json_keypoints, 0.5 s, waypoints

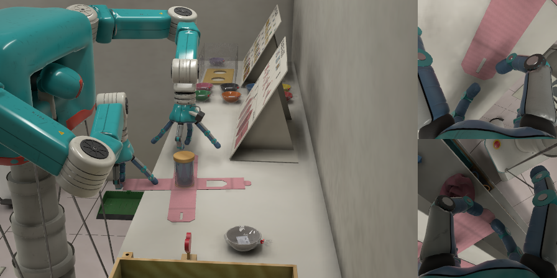R 260 -1 0, 2 1 -100, -24 97 0, 20, tips 0 -17 112, 75 0 122, 0 16 112, -88 0 115. L 377 186 38, 0 -13 -99, -2 -99 13, 34, tips 0 24 111, 97 0 108, 0 -24 111, -92 0 112. Base. Camera 783 -1139 640, -23 89 -39, 97 24 -1
{"right": {"points": [257.1, -2.1, 120.3, 264.6, -20.7, 0.3, 255.0, 18.3, 0.4], "thumb": [0.0, -17.2, 111.5], "index": [74.8, 0.0, 121.9], "middle": [0.0, 16.5, 111.5], "ring": [-88.4, 0.0, 115.0]}, "left": {"points": [376.9, 201.7, 157.2, 376.0, 159.2, 41.7, 377.2, 212.8, 34.7], "thumb": [0.0, 23.7, 111.5], "index": [96.5, 0.0, 108.2], "middle": [0.0, -23.8, 111.3], "ring": [-91.9, 0.0, 112.3]}, "base": [0.0, 0.0, 0.000]}

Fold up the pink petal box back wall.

{"right": {"points": [258.9, -2.3, 117.8, 262.5, -14.4, -2.2, 256.2, 10.5, -2.2], "thumb": [0.0, -3.8, 101.7], "index": [74.9, 0.0, 121.8], "middle": [0.0, -3.9, 95.2], "ring": [-82.9, 0.0, 118.6]}, "left": {"points": [370.7, 194.3, 131.4, 369.7, 147.3, 17.8, 370.8, 200.3, 8.6], "thumb": [0.0, 23.8, 110.6], "index": [95.9, 0.0, 108.3], "middle": [0.0, -24.3, 111.1], "ring": [-96.0, 0.0, 108.2]}, "base": [0.2, 0.0, 0.000]}
